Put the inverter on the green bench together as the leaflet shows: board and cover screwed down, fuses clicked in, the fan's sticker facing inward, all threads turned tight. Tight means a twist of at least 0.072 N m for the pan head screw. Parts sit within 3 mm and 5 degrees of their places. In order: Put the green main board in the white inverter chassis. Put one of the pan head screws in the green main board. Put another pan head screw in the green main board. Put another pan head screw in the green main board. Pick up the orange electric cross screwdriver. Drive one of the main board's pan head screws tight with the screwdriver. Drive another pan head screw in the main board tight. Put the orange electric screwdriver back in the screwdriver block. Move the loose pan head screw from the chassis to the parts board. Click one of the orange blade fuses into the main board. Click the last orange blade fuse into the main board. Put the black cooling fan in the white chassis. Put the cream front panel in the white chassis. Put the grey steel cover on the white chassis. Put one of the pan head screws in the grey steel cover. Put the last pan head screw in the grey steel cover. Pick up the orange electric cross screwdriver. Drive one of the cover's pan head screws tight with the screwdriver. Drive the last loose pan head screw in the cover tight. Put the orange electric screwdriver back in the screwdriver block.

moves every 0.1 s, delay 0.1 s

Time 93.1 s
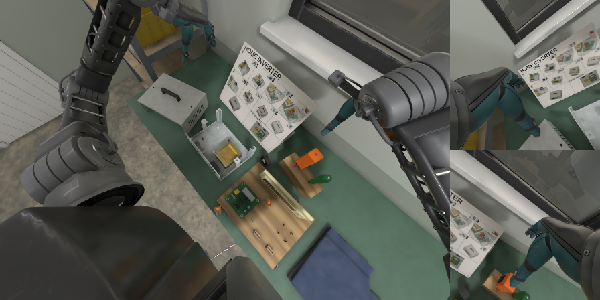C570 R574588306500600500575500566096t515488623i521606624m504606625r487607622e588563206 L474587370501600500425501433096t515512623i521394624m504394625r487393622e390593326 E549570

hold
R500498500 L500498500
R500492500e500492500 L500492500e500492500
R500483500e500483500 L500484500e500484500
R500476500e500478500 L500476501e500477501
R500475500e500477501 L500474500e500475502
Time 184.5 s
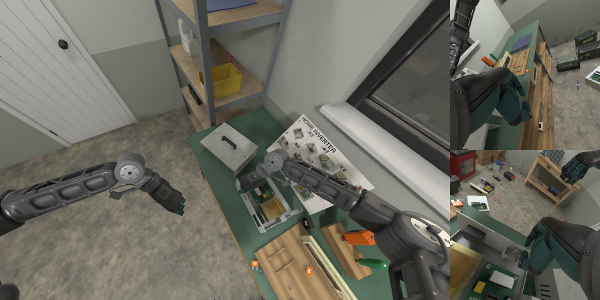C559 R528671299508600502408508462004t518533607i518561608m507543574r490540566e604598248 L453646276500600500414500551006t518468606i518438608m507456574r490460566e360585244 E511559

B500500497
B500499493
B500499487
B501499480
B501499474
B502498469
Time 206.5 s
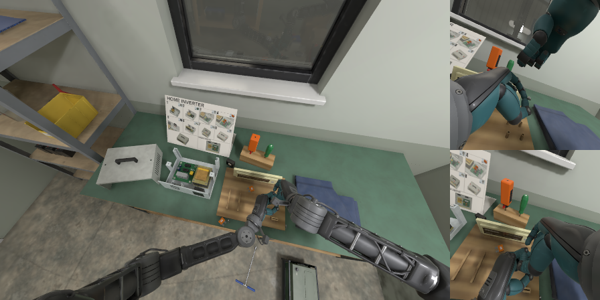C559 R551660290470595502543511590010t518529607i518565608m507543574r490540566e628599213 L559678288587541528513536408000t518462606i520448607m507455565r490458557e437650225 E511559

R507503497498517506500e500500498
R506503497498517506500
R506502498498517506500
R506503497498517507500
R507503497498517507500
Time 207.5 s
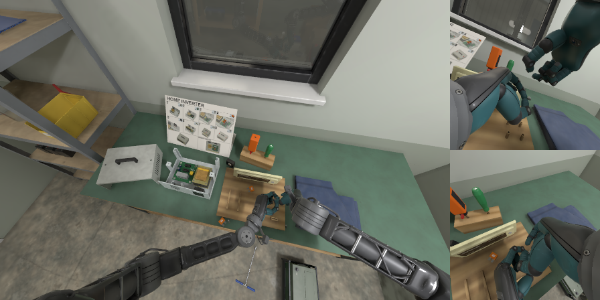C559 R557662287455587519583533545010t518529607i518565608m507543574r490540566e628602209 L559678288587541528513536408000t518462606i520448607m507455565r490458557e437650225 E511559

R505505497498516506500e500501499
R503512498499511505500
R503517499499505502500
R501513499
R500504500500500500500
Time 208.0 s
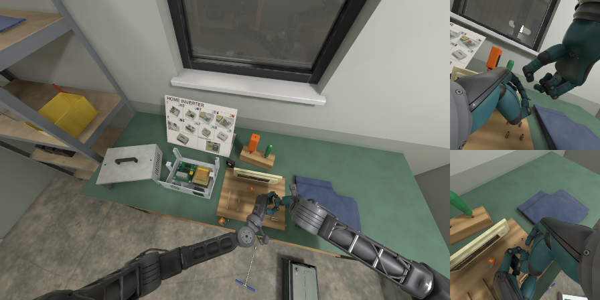C559 R559668287452584526587541527010t518529607i518565608m507543574r490540566e628603208 L559678288587541528513536408000t518462606i520448607m507455565r490458557e437650225 E511559

R500500500
hold
hold
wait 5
R503506498501500502500t500502499i500498499
R505512497502500504500t500505498i500496498m500500498r500500498
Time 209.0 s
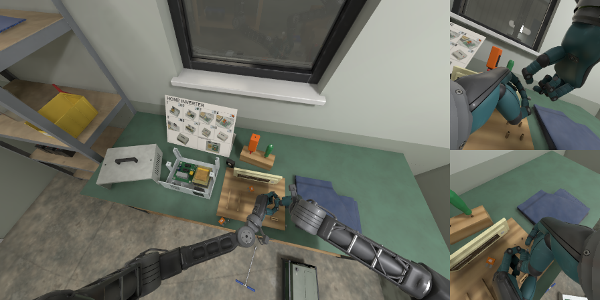C559 R559668287452584526587541528010t518529607i518565608m507543574r490540566e628604208 L559678288587541528513536408000t518462606i520448607m507455565r490458557e437650225 E511559

R506514496502500505500t500502499i500499499m499500500r500500501
R505512497502499505500t500503499i500498499m500500499r500500499
R502510499t500504499i500496499m500500497r500500497
R499506500500500501500r500500497
R498503501t500497501i500501501m500500502r500500502
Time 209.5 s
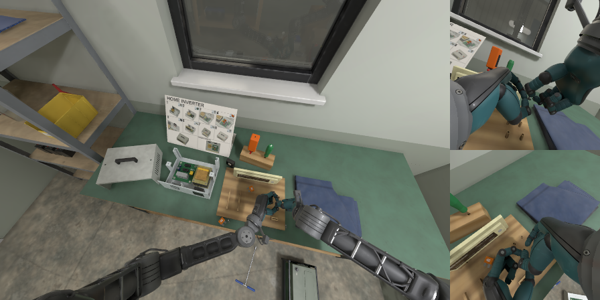C559 R561674285446580528584546530002t518535605i518560606m506543571r490540563e629603203 L560678288587541528513536408000t518462606i520448607m507455565r490458557e437650225 E511559

Rt500496502m500500502
Rt500495502m500500502
Rm500501502
R499500500t500499500
hold
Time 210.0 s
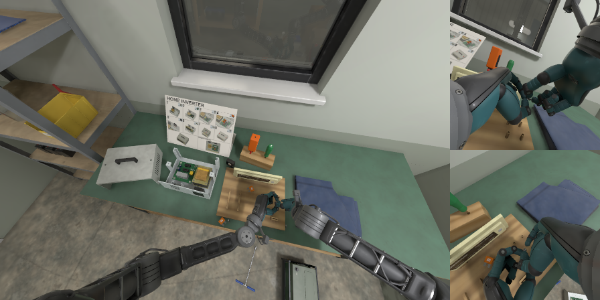C559 R561675286446580528584546529007t518531606i518562607m506543574r490540566e629603203 L559678288587541528513536408000t518462606i520448607m507455565r490458557e437650225 E511559

Rt500501500 Lt502496498i500503498
hold
hold
hold
R500499499
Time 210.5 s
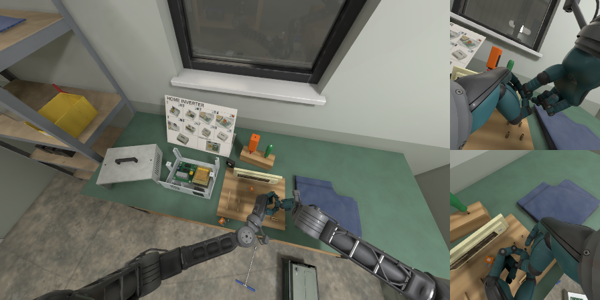C559 R561675286446580528584546529007t518532607i518562607m506544574r490540566e629604203 L559678288587541528513536408000t519462606i520448607m507455565r490458557e437650225 E511559

hold
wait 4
Rt500505500i500496501
hold
Ri500495500
Ri501494500
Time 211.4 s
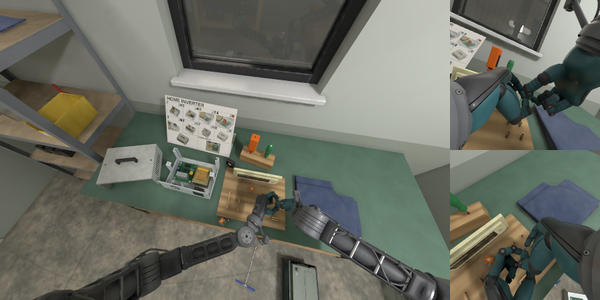C559 R561675285446580528584546529002t518535607i518560608m506544574r490540566e629603203 L559678288587541528513536408000t519462606i520448607m507455565r490458557e437650225 E511559

hold
Rt500497499i500499499
Rt500500498i500498498m500500499r500500499
Rt500501498i500497497m500500497r500500497
Lt499496498
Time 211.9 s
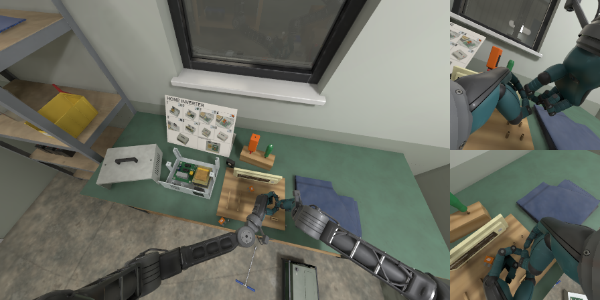C559 R561675285446580528584546529000t518535606i519555608m507544574r490540566e629603203 L559678288587541528513536408000t519462606i520448607m507455565r490458557e437650225 E511559

Rt501503499i501496498m500500497r500500497
Rt501504499m500500497r500500497
Ri501496499m500500497
Rt500502500i500498500m500500497r500500497
Rm500500497r500501498 Lt500498499i500502499
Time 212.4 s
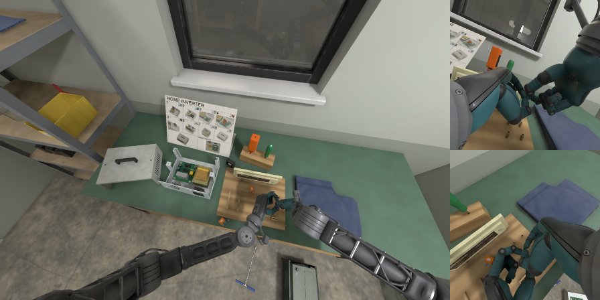C559 R561675285446580528584546529000t518536606i519555607m507544569r490540561e629603203 L559678288587541528513536408000t519462606i520448607m507455565r490458557e437650225 E511559

Rt500502499i500498499 Lt501500500i500501500
Lt500502500i500498500
Lt500505501i500495500
Lt500508501i499490500m500501502r500501502
Lt500504500i499492500m500501505r500501505
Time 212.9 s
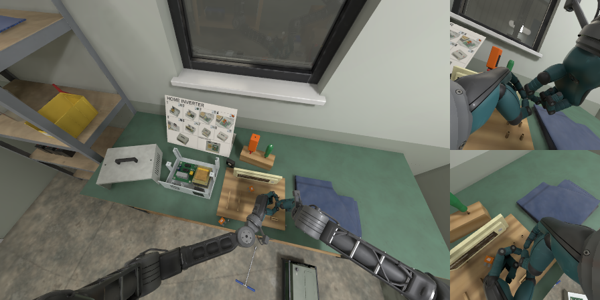C559 R561675285446579528584546529000t518536606i519555608m507544566r490541559e629603203 L559678288587541528513536408000t518464606i520446607m507455565r490458557e437650225 E511559

Lm500500506r500502506
Lt499499499i499499500m500500506r500501505
Lm500500505r500501504
hold
hold
